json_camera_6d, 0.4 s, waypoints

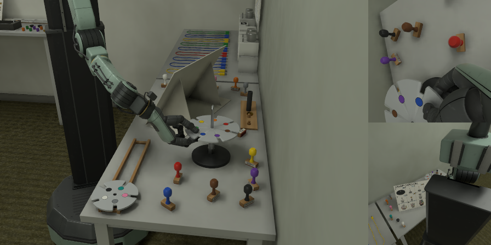R 38 15 1221, 91 -9 40, 8 100 5, 0, tips 28 69 138, 28 87 150, 5 77 146, -13 48 80. Base. Camera 728, 0 -88 -47
{"arm": {"position": [0.038, 0.015, 1.221], "rotation": [0.406, 0.013, -0.914, 0.075, 0.996, 0.048], "gripper": 0.000, "thumb": [0.028, 0.069, 0.138], "index": [0.028, 0.087, 0.150], "middle": [0.005, 0.077, 0.146], "ring": [-0.013, 0.048, 0.080]}, "base": [0.000, 0.000, 0.000]}

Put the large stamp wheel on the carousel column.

{"arm": {"position": [0.038, 0.037, 1.233], "rotation": [0.402, 0.014, -0.916, 0.073, 0.996, 0.047], "gripper": 0.000, "thumb": [0.028, 0.088, 0.124], "index": [0.028, 0.071, 0.147], "middle": [0.005, 0.068, 0.143], "ring": [-0.013, 0.048, 0.079]}, "base": [0.000, 0.000, 0.000]}
